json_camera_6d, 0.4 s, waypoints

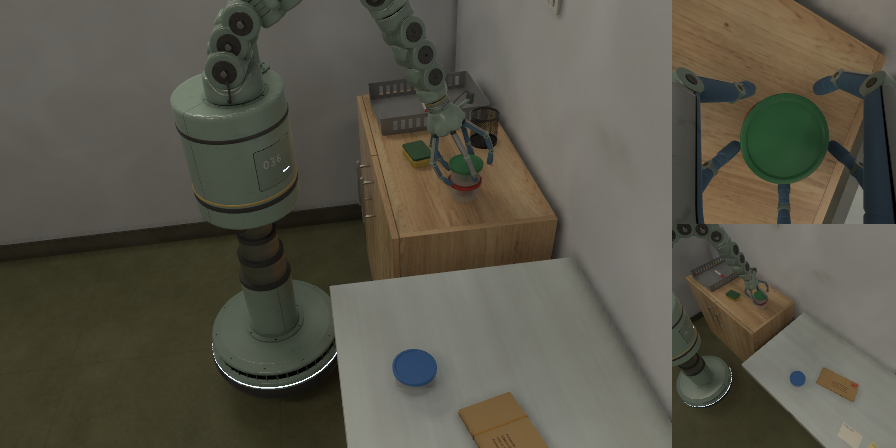R 340 -145 1624, 45 72 53, -37 69 -63, 103, tips 0 -58 191, 57 -18 192, 34 46 191, -34 47 191, -55 -18 191. Camera 1797, -8 -78 -62
{"arm": {"position": [0.340, -0.145, 1.624], "rotation": [0.815, -0.088, -0.572, -0.365, 0.689, -0.626], "gripper": 0.103, "thumb": [0.000, -0.058, 0.191], "index": [0.057, -0.018, 0.192], "middle": [0.034, 0.046, 0.191], "ring": [-0.034, 0.047, 0.191], "little": [-0.055, -0.018, 0.191]}}

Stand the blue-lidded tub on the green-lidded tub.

{"arm": {"position": [0.336, -0.154, 1.615], "rotation": [0.815, -0.088, -0.572, -0.365, 0.689, -0.626], "gripper": 0.114, "thumb": [0.000, -0.065, 0.191], "index": [0.061, -0.020, 0.192], "middle": [0.038, 0.052, 0.191], "ring": [-0.038, 0.052, 0.191], "little": [-0.061, -0.020, 0.191]}}
